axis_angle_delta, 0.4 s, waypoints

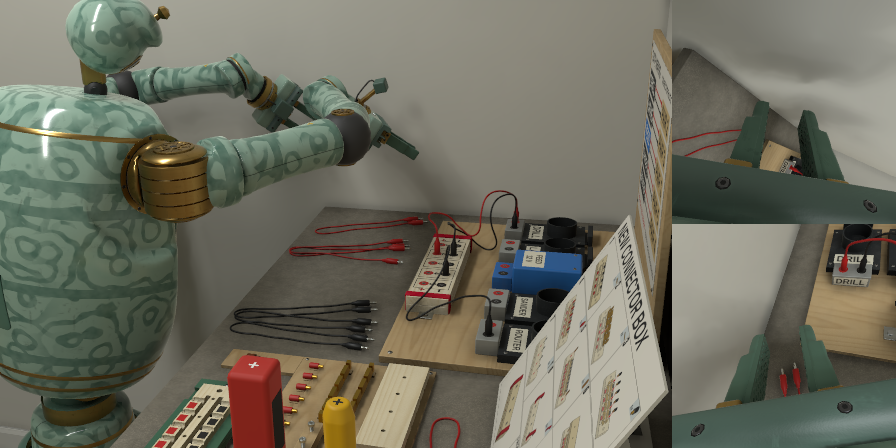R 717 -140 167, 65 -50 -57, -60 -80 1, 28. L 642 80 200, 76 -23 -61, 52 -35 78, 28. Base. Camera -533 -1261 625, 64 69 -34, 73 -69 -3

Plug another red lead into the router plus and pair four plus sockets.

right position: 0.0 0.2 -4.6
left position: -1.2 0.5 -3.2; rotation: 0.63 -0.24 -0.74 30.5
base: 0.0 0.0 0.0
